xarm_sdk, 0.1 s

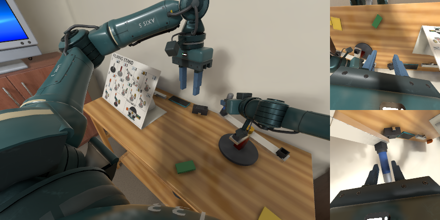R 592 117 181, 67 57 -48, -64 77 1, 36. L 431 219 284, 0 -9 -100, 25 96 -9, 46. Base. Head 39 39. Camera 96 53 493, 60 48 -63, 62 -78 0
right.set_servo_cartesian([592.3, 116.6, 181.3, 179.3, 61.4, -140.7])
right.set_gripper_position(278)
left.set_servo_cartesian([430.9, 219.5, 283.9, -174.8, 1.2, 165.6])
left.set_gripper_position(355)
base.move(0.0, 0.0, 0.0)
head.move(38.6, 39.4)

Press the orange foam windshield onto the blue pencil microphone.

right.set_servo_cartesian([590.7, 115.3, 182.3, 179.2, 61.4, -140.8])
left.set_servo_cartesian([426.0, 235.7, 289.5, -164.2, 0.7, 178.8])
left.set_gripper_position(510)
